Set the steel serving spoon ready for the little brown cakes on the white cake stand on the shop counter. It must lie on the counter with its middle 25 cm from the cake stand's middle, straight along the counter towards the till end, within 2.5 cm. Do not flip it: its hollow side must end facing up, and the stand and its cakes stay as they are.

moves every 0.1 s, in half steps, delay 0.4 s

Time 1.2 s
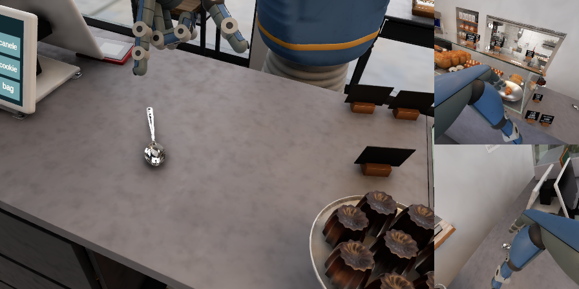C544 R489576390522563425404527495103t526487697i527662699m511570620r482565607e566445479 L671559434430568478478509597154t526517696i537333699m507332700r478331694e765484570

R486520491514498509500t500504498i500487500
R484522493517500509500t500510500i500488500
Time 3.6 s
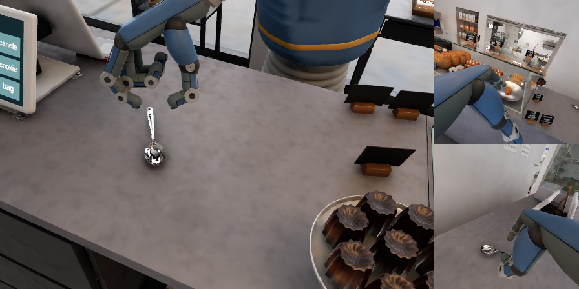C544 R473604385502595469400501496026t529539677i530612678m511570620r482565606e564463457 L671559434430568478478509597154t526517696i537333699m507332700r478331694e765484570

R501506499
hold
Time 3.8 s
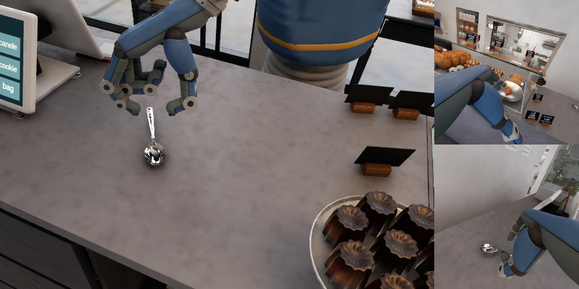C544 R473607384502595470400500496026t529539677i530612678m511570620r482565606e564466455 L671559434430568478478509597154t526517696i537333699m507332700r478331694e765484570

hold
hold
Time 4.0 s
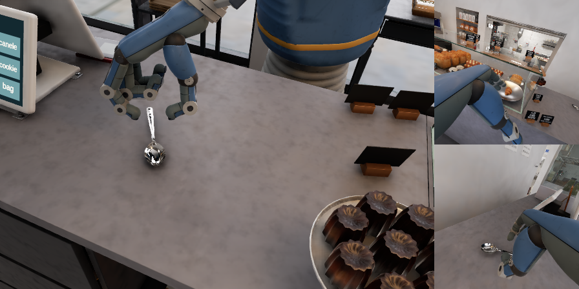C544 R473608384501595470400500496026t529539676i530612678m511570620r482565606e565467454 L671559434430568478478509597154t526517696i537333699m507332700r478331694e765484570

hold
hold
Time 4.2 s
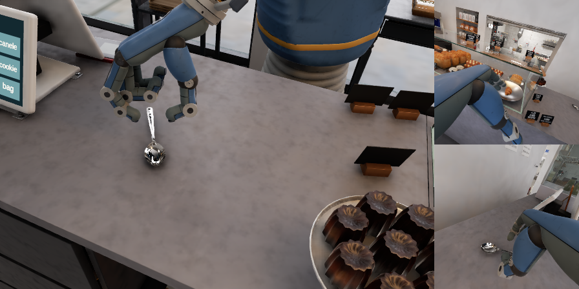C544 R473609383501595470400500496026t529539676i530612678m511570620r482565606e565468453 L671559434430568478478509597154t526517696i537333699m507332700r478331694e765484570

hold
R500494506
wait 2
R500494503
hold
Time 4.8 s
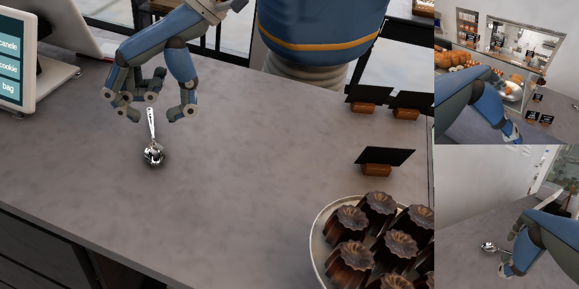C544 R473609383501595470400500496026t529539676i530612678m511570620r482565606e565469453 L671559434430568478478509597154t526517696i537333699m507332700r478331694e765484570

hold
hold
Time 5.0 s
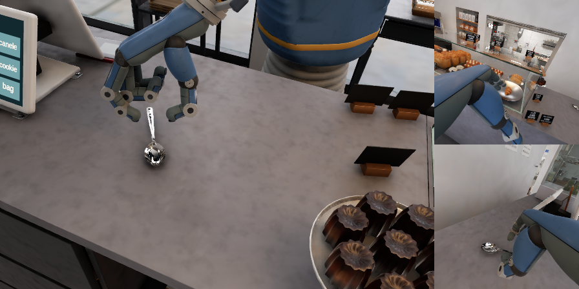C544 R473609384501595470400500496026t529539676i530612678m511570620r482565606e565468453 L671559434430568478478509597154t526517696i537333699m507332700r478331694e765484570

R497510492t500506500i500493500
R494522483t500511500i501489500
R492540477500502500500t500507500i500494500
R492548480t500504500i500495500
